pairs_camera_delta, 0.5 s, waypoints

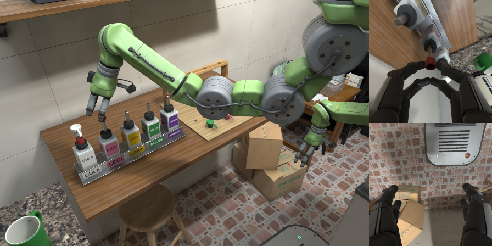R 582 154 1250, 4 81 58, -85 33 -41, 126, tips 18 -74 147, 18 74 147, -18 74 147, -18 -74 147. L -277 -30 848, -39 76 52, 5 58 -81, 16, tips 18 16 146, 18 -16 146, -18 -6 142, -18 6 142. Base. Camera 1584, -3 -81 -58

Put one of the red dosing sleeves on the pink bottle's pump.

R: position x=+0 y=+0 z=+0 rotation rx=+0.0 ry=+0.0 rz=+0.0 | L: position x=-3 y=+0 z=+5 rotation rx=-1.6 ry=+0.2 rz=+0.0 grip=-15 thumb thumb_x=+0 thumb_y=-15 thumb_z=-6 index index_x=+0 index_y=+21 index_z=-9 middle middle_x=+0 middle_y=+10 middle_z=-5 ring ring_x=+0 ring_y=-10 ring_z=-5 | base forward=+0 left=+0 turn_left=+0.0
